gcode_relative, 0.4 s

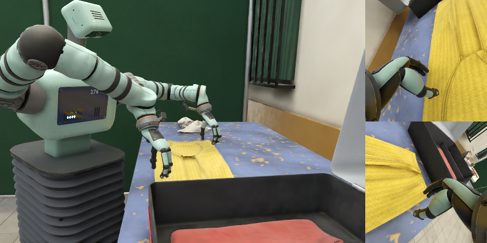R 488 12 78, -8 0 -100, 97 -23 -8, 47, tips 13 9 105, 18 69 106, 3 69 105. L 370 417 66, -12 0 -99, -99 8 12, 47, tips 12 -9 105, 18 -69 105, 3 -69 106. Base. Camera 994 -491 352, -63 75 -19, 76 65 2

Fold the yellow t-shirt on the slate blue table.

T1 G91 G1 X28.6 Y-11.7 Z-4.3 A-0.5 B-1.7 C-10.1 S47.1
T2 G91 G1 X62.4 Y-50.1 Z-4.0 A-0.5 B-1.1 C-8.0 S47.2
